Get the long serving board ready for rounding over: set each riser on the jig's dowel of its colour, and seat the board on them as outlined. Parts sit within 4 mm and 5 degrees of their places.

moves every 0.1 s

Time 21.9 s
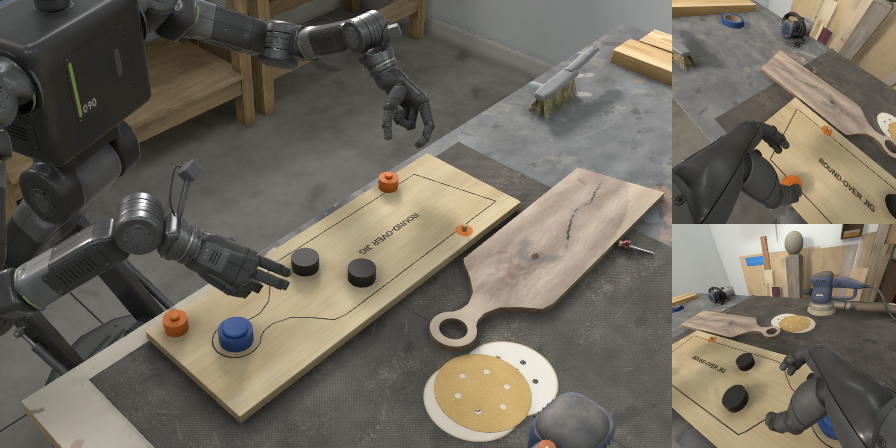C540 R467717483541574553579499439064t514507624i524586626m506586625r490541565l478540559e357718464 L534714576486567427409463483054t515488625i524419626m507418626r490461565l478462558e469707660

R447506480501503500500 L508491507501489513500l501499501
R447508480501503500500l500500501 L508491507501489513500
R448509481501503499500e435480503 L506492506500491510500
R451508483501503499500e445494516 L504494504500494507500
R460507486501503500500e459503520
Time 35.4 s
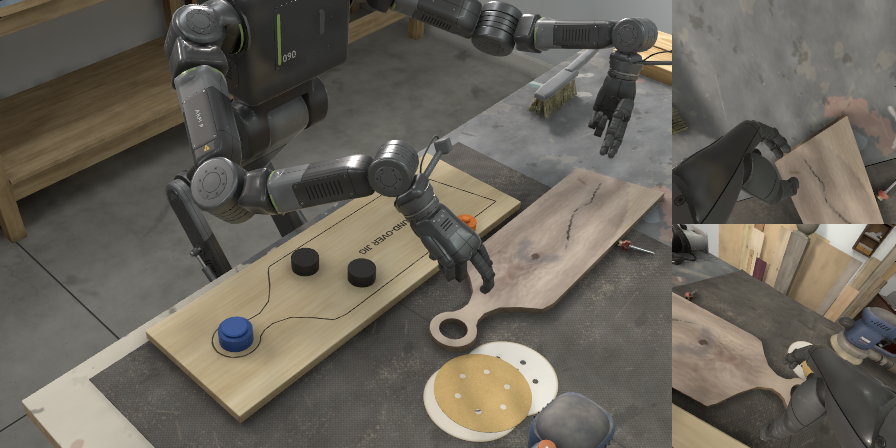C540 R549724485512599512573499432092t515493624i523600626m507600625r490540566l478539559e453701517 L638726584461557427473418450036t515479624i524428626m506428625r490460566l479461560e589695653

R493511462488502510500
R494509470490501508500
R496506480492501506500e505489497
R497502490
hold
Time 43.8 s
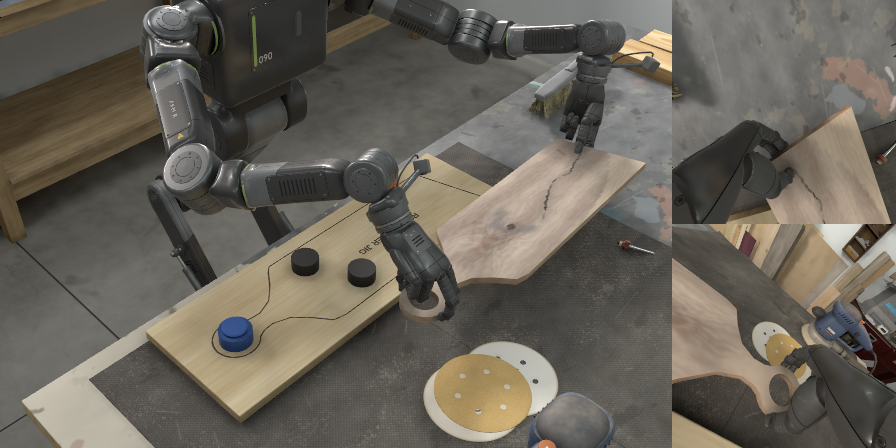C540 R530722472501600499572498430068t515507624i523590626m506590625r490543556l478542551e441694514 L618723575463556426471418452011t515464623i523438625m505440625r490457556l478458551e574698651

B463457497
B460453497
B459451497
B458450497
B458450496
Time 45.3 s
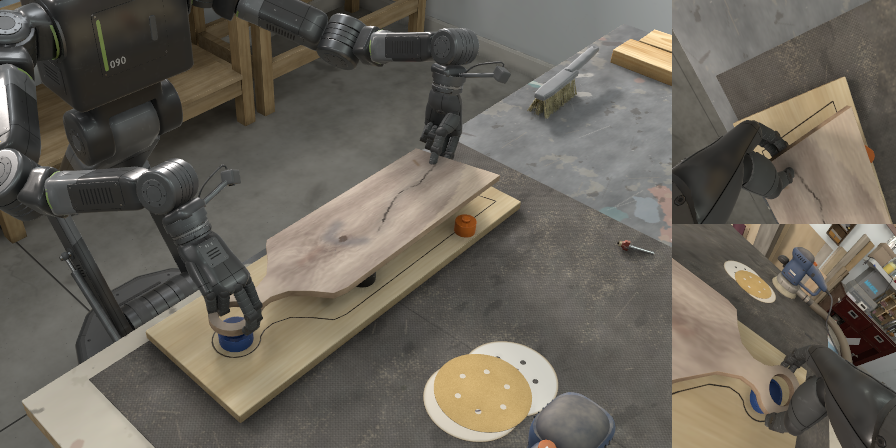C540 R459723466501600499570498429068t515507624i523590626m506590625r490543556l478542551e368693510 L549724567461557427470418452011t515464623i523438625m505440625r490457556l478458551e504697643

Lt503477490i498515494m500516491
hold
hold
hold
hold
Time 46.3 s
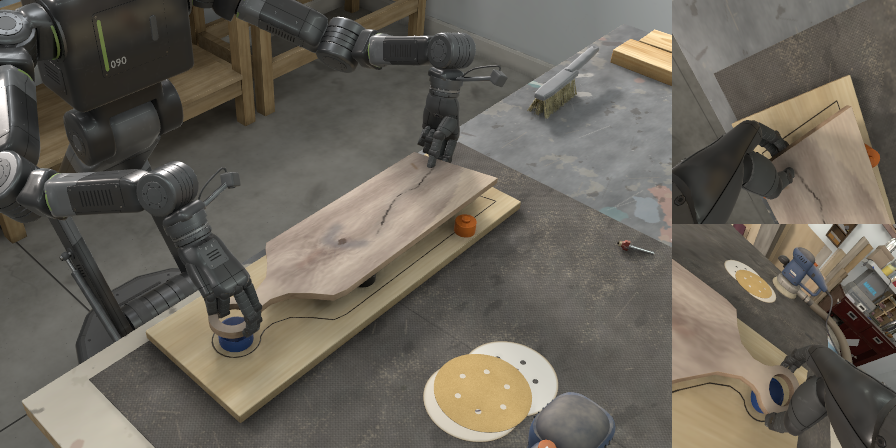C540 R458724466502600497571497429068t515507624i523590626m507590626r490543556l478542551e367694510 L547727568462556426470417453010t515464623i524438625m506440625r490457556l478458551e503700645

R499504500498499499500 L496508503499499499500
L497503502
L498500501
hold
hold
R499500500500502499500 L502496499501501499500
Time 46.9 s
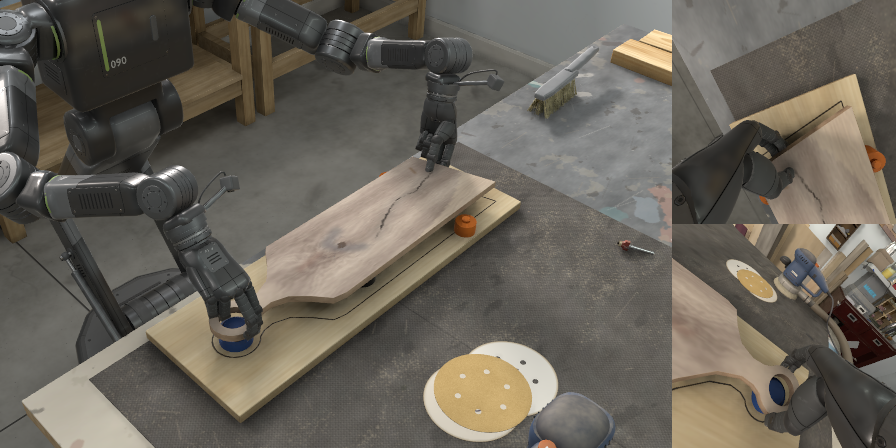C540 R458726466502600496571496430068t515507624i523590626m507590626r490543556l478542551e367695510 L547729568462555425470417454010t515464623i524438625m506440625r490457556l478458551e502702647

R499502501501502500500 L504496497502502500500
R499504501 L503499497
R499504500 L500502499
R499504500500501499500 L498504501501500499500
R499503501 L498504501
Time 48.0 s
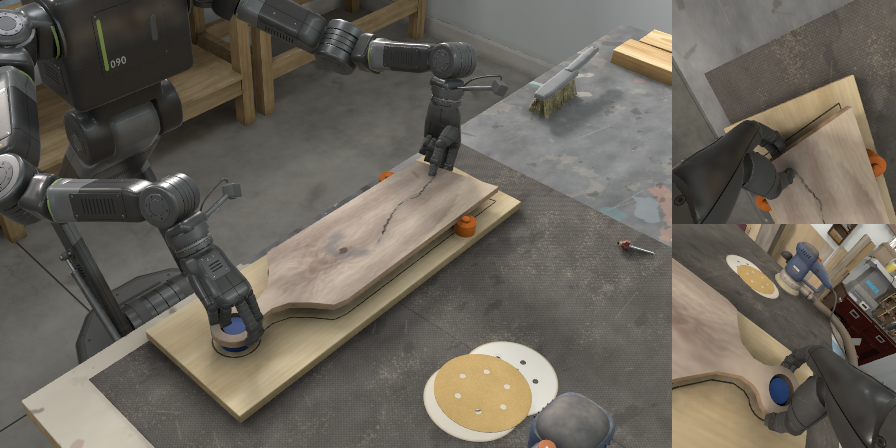C540 R458729466501600498570498429069t515506625i523590626m507590626r490543556l478542551e367696511 L548731567461555426470417454011t515466623i524438625m506440625r490457556l478458551e502701644

Ri500501500m500501500 Lt500501500i500499500m500499500
R499498500t500499500i500502500m500502500 L499501501t500501500i500498500m500498500
Rt500499500i500502500m500502500 L502501506t500501499i500498499m500498499
R499497500t500499500i500503500m500503500 L505500513t500501500i500497500m500497500
R499491501t500490500i500509500m500508500r500500503l501498502 L508499519t500508500i500491500m500490500r500502503l500501501
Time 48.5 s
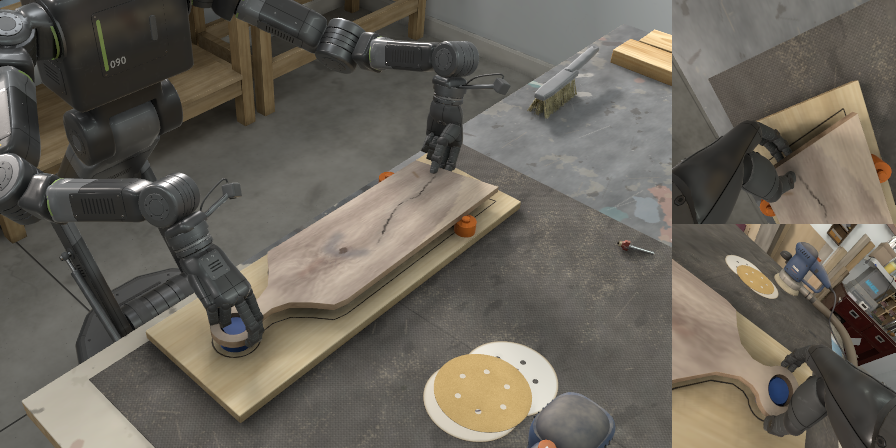C540 R458729466502600498570497429077t515502624i523594626m507594626r490543556l478542551e367696511 L550731571461556426470417453020t514471623i524434625m506437625r490457556l478458551e503701645

R499483501t500488500i500509500m500512500r500499504l500499503 L509496521t501512501i500490501m500488500r500501503l501503503
R498474502i500507499m500508500r501497504l500498506 L505487522499500500500m501487500r500502506l501502505
R496469503501500499500i501504499m500502499r500499505 L499477521497500501500t500505500i500498500m501489500r500500504
R492469506504500496500i501501500r500499505l500500503 L493466520496500503500t500501500m500496500r500500502l500500502
R487471508508500493500i500499500r500500504l501500502 L489458520495501503500m500501500r500500502l500500502e506490522
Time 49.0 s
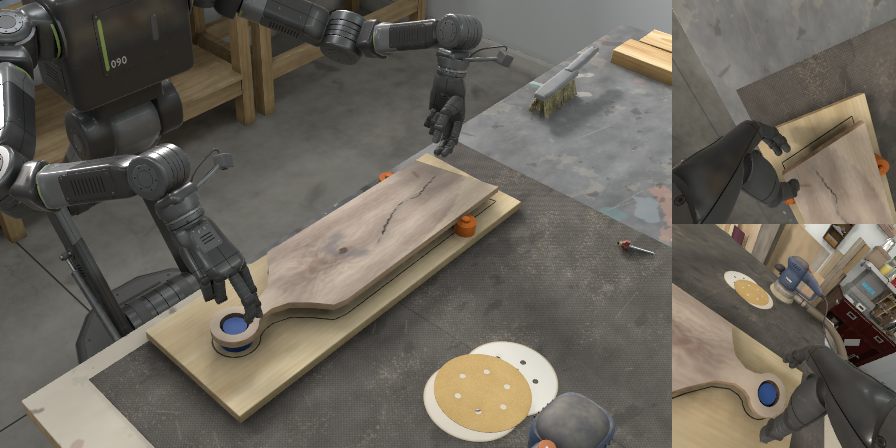C540 R457715468506600501570497429096t515491624i524603625m507602625r490540564l478540558e366691509 L551720582460551424472414457042t515481624i524426625m506423625r490458562l478461556e505700654

R483473511511499491500 L489456519494501503500i500499500e508483528
R481474513513499489500 L490460518495501503500m500502500r500500502e507479529
R482475513513500489500r500500501l500500501e482505499 L491470514496500502500r500500502l501500502e506482522
R484477511511500491500 L494480509e503487515
R488484509509499493500 L497490504499501501500r500501501e502491507
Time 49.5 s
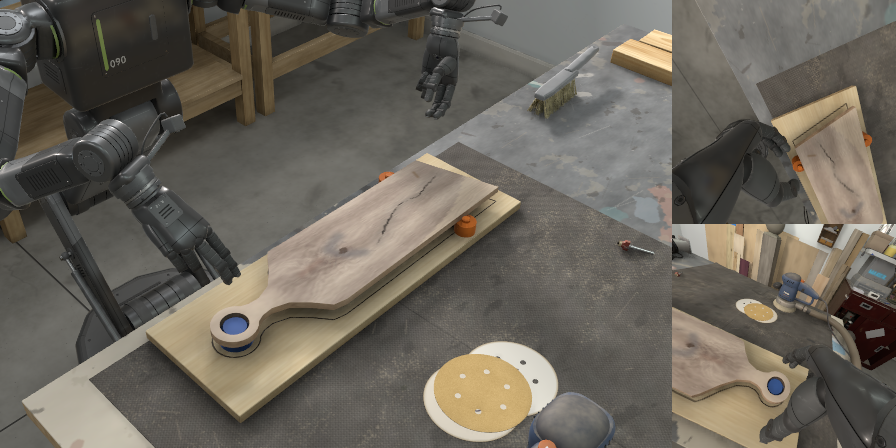C540 R449701475524595522570499429096t515491624i523602625m507602625r490540566l478539560e356692507 L547704589458545421475411463041t515481624i524426625m506425625r490459565l479461559e508691667

R492489506506499495500 Lr500501501e501496501
R496494503503500498500
hold
hold
hold
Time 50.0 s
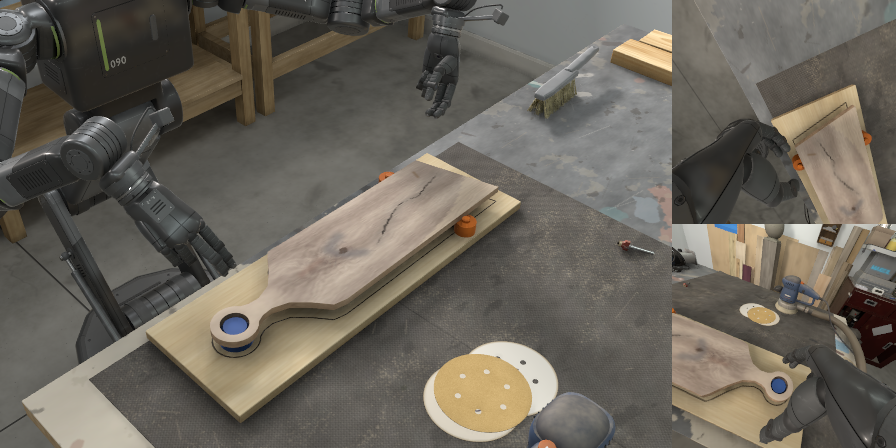C540 R448700477526593526570500429096t515491624i523602625m507602625r490540566l478539560e353693507 L547704589457544421475410463041t515481624i524426625m506425625r490460566l479461560e508690667

hold
hold
hold
hold
hold
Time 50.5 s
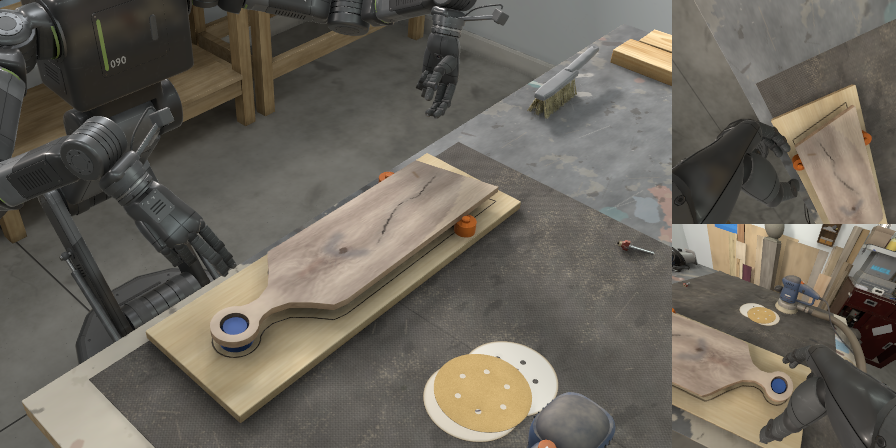C540 R448700477526593526570500429096t515491624i523602625m507602625r490540566l478539560e353693507 L547704589457544421475410463041t515481624i524426625m506425625r490460566l479461560e508690667

done
